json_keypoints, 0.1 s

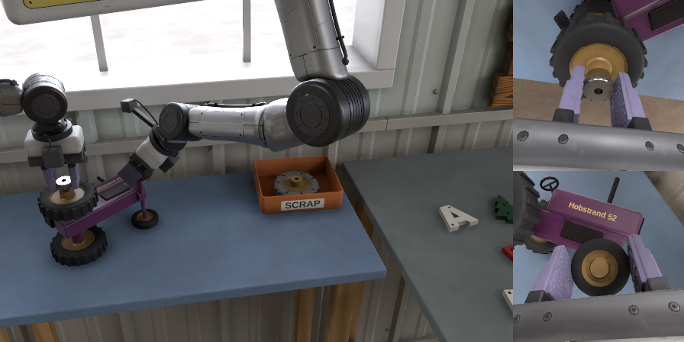R 202 -31 144, 47 51 -72, 73 -69 0, 59. L 172 115 176, 0 0 -100, -30 -95 0, 31. Base. Camera -746 175 749, 74 -39 -55, -46 -89 0
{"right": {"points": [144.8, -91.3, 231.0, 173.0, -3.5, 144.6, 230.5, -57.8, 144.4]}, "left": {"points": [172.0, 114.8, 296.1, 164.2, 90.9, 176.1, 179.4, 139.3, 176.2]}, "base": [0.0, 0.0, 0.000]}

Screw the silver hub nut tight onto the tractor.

{"right": {"points": [145.1, -91.4, 230.8, 177.1, -6.9, 144.6, 227.3, -54.4, 144.4]}, "left": {"points": [172.6, 114.6, 296.4, 165.1, 107.4, 176.3, 180.2, 122.5, 176.4]}, "base": [0.0, -0.1, 0.000]}
